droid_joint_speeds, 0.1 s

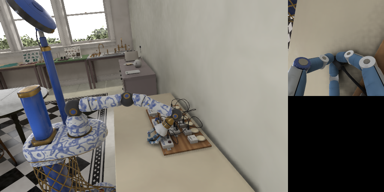R joints -5 84 -51 43 43 110 -17, 514 -93 12, -67 14 -73, 71 -16 -68, 9, tips 0 -13 146, 12 2 144, -12 2 145. Torso joints 569. Base. Camera 382 -1106 750, 11 92 -38, 98 -15 -9

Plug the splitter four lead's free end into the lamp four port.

[0.00, 0.00, 0.00, 0.00, 0.00, 0.00, 0.00, 1.00, 0.000, 0.000, 0.000, 0.000, 0.000, 0.000, 0.000, 0.000, 0.000, 0.000, 0.000, 0.000, 0.00]
